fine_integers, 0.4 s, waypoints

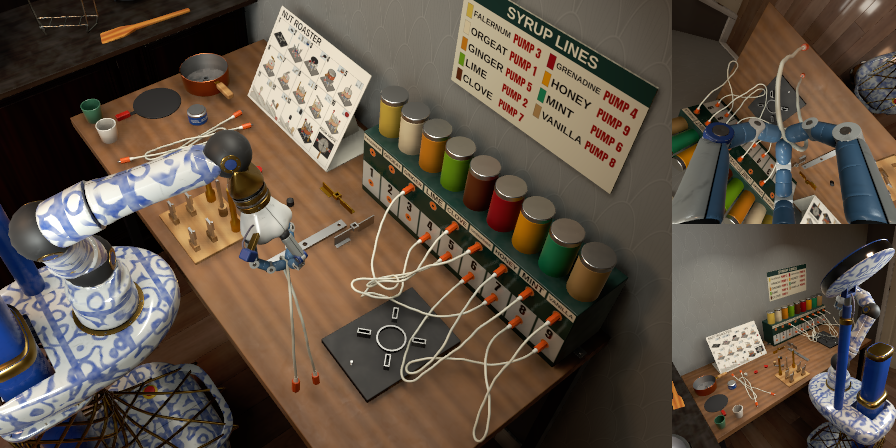R 338 -361 378, 18 -32 -93, -20 91 -36, 6, tips 0 -12 133, 10 5 133, -9 5 132. Base. Camera -15 -992 1324, 38 53 -76, 81 -59 0
33775,-36078,37797,-3448,29306,-5228,593,0,-1169,13294,980,478,13272,-909,484,13236,0,0,0

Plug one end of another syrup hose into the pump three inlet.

33813,-36170,37781,-3450,29307,-5235,0,0,-892,13084,419,270,12948,-490,263,12960,19,14,-2
